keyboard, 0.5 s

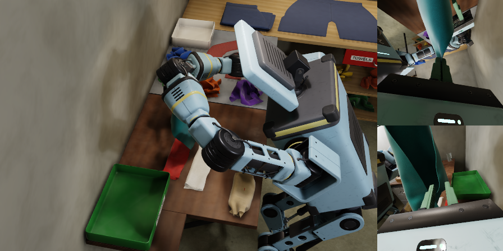R -13 1145 1416, 3 9 -100, -100 -1 -3, 25. L 29 975 1353, 30 61 74, -70 -38 60, 2. Base. Camera 1387, 2 67 75, 100 -3 0

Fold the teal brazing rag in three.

R> a1 s14 L> x2
